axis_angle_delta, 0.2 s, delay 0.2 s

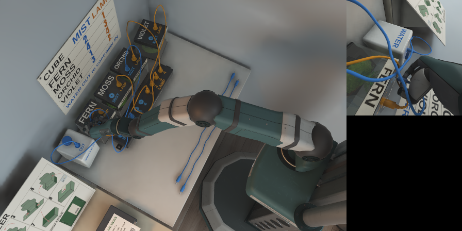R 764 269 153, 86 -25 -45, 31 95 5, 1, tips 16 35 106, 19 56 108, 7 45 63. Base. Camera 253 470 1361, 19 -31 -93, -83 -56 2

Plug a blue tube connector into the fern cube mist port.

position: 0.0 -0.1 -1.3; rotation: -0.46 0.86 0.22 0.2; gripper: 0.0; thumb: 0.4 1.7 -1.0; index: 0.4 -1.8 -1.1; middle: 0.0 0.0 -0.1
